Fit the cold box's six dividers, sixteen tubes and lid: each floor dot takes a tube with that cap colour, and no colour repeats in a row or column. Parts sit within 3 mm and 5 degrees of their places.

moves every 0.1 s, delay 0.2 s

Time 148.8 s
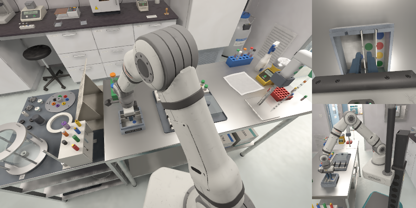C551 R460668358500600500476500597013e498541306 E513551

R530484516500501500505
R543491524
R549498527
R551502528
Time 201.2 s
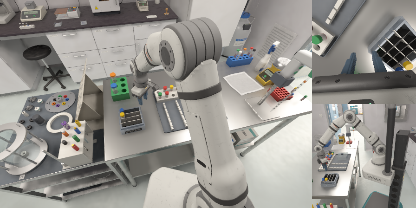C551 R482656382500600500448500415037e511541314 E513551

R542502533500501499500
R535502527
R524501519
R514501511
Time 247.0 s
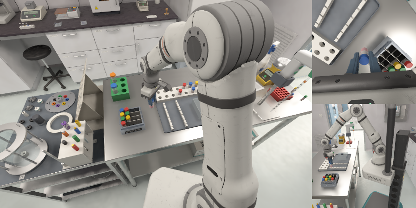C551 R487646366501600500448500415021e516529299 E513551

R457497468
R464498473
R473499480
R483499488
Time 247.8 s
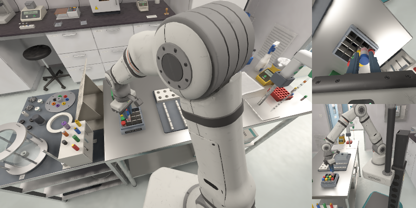C551 R460645346501600500448500415021e507528290 E513551

hold
R500501500500499500500
R500508500
R500517500
R500523500
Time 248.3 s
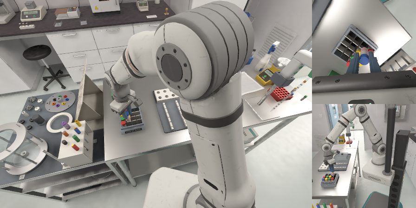C551 R460646346501600500449500414021e506528291 E513551

R500524500
R500524500
R500524500
R500521500
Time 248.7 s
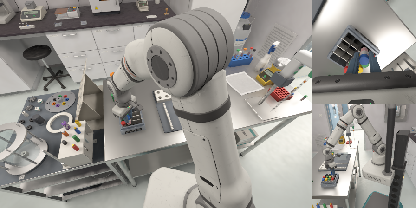C551 R460654346501600499449500414021e503531294 E513551

R500516500
R500510500
R500506500
hold
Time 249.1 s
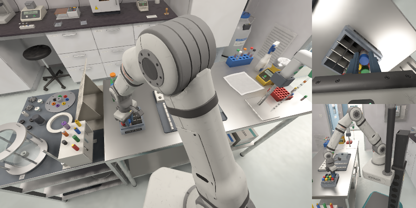C551 R460663346501600500449500414021e500535298 E513551

hold
R500501500500500499510
R500501500500500499507
hold
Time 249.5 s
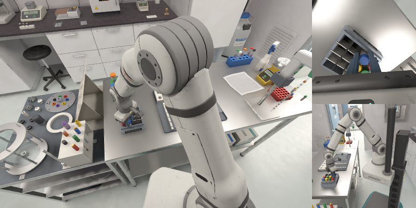C551 R460663347501600500449500414021e500535299 E513551

hold
R501494500
R501485500
R508480505
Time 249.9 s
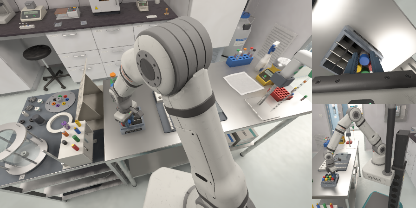C551 R460663346501600500449500414028e500535298 E513551

R522480514
R536487523500500500509
R545494528
R548500530
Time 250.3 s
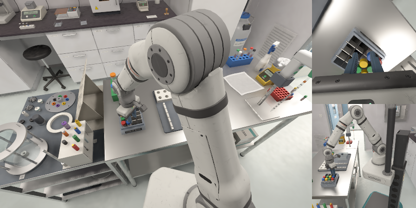C551 R466656350501600500449500414028e504532297 E513551

R549501532
R549501532
R550501531500501500500
R549502531
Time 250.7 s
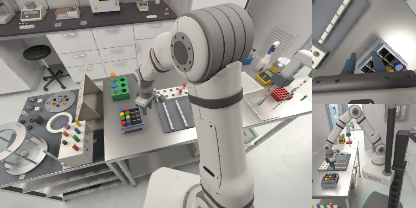C551 R488655364501600499449500414037e515532303 E513551

R549502532
R549501531
R549501531
R549501531
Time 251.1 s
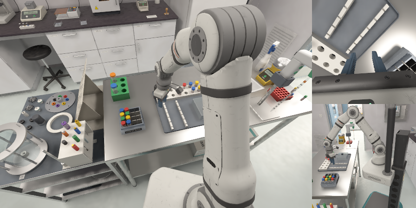C551 R509656376500600499448499415037e524534310 E513551

R549502531501501499500
R550501532
R550501531
R549501531
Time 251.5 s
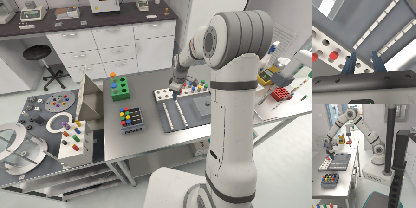C551 R527657387501600499447500415037e530537315 E513551

R549501531
R549501531500501500500
R549501531
R545502529
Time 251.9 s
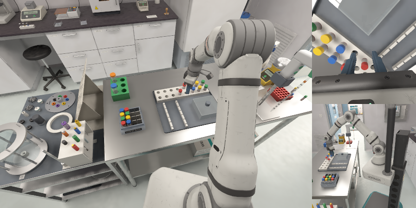C551 R550657401500600499447500415037e543546325 E513551

R537501524
R525501516
R514500509
R507500504
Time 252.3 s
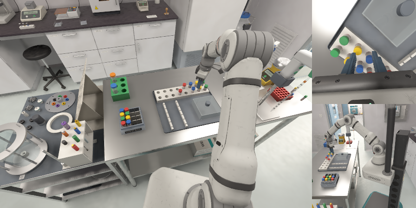C551 R565658411500600499447500416037e550554331 E513551

hold
hold
hold
hold
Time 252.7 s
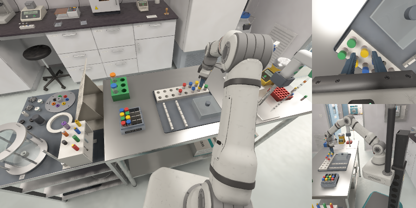C551 R567658412501600500447500416037e551555332 E513551

hold
R499505500
R499512500
R499518500
R500519500501501500500
R500515499
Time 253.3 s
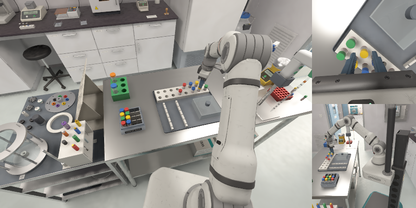C551 R567660412501600500447500416037e551556333 E513551

R500509499500500500480
R500504500
hold
hold
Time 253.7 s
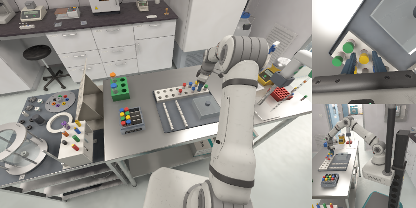C551 R567667412501600500446500416033e552558335 E513551

hold
hold
R500500500500500500495
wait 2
R500494499
R500487499
R500477500
